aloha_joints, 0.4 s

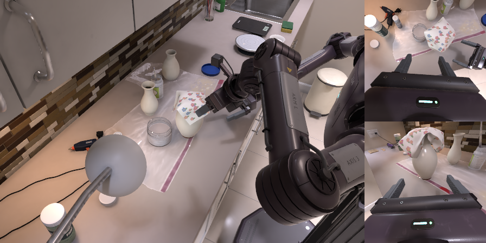R joints 28 61 -68 119 7 -5 -130, 482 -42 94, 62 74 -24, 77 -64 0, 110. L joints 122 61 -96 132 -76 -2 -35, 467 165 272, 53 -17 -83, -31 -95 0, 70. Torso joints 798. Camera 269 761 827, 30 -64 -71, -88 -47 4
[2.123, 1.066, -1.681, 2.308, -1.319, -0.035, -0.604, 0.63, 0.483, 1.066, -1.192, 2.080, 0.114, -0.088, -2.268, 1.00, 0.798]

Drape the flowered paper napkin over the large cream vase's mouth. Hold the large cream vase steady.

[2.123, 1.065, -1.681, 2.308, -1.320, -0.035, -0.603, 0.63, 0.481, 1.075, -1.190, 2.088, 0.117, -0.086, -2.266, 1.00, 0.798]
